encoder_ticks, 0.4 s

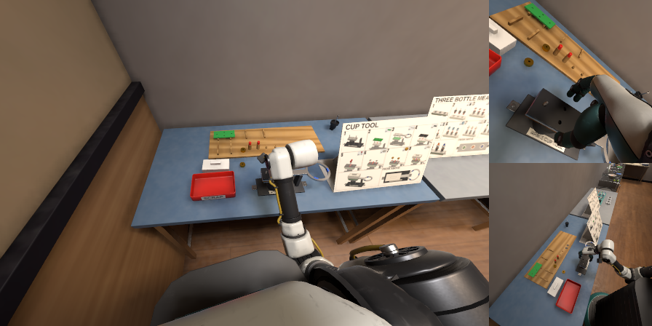R joints 9 2 125 -4 -97 8, 432 -256 130, 0 0 -100, 99 -17 0, 66, tips 15 6 124, 24 88 125, 6 87 125, -10 40 66, -21 39 60. Torso joints 444. Base. Head -15 50. Camera 66 -23 663, 62 -17 -77, -26 -97 0
2147,2075,3468,2003,943,2143,66,15,6,124,24,88,125,6,87,125,-10,40,66,-21,39,60,444,0,0,2048,1877,2617

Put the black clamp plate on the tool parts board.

2121,2072,3444,1999,994,2146,66,15,6,124,24,88,125,6,86,125,-10,40,66,-21,39,60,444,0,0,2048,1877,2617
